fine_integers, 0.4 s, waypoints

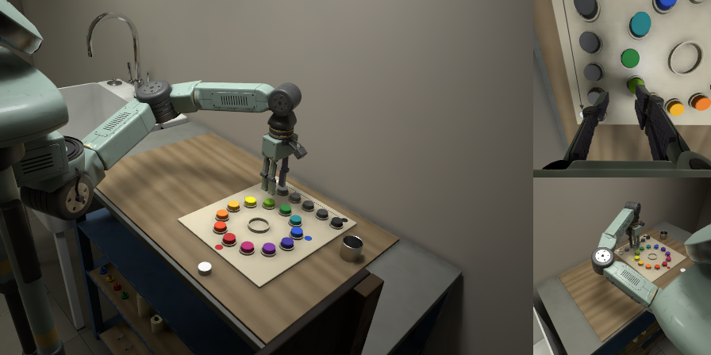R 721 -205 77, 0 0 -100, -100 0 0, 42. Base. Camera -28 -850 678, 64 58 -51, 71 -70 9
72079,-20532,7729,22180,-22244,63,4228,0,0,0

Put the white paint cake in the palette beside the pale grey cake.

58176,-24709,7717,22163,-22206,-10,4222,4,-6,1
